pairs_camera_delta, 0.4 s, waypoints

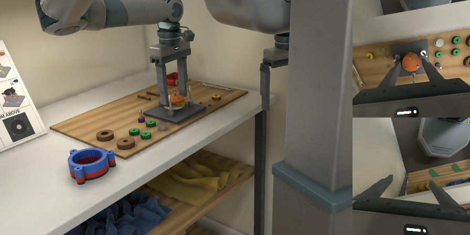R 325 -50 1230, 7 92 39, -89 23 -39, 128. L -7 -64 1239, 7 92 39, -66 33 -67, 74. Base. Camera 486, -7 -92 -39

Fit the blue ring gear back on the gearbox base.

R: position x=+0 y=+0 z=+0 rotation rx=+0.1 ry=+0.0 rz=+0.0 | L: position x=-6 y=-47 z=-25 | base forward=+0 left=+0 turn_left=+0.0
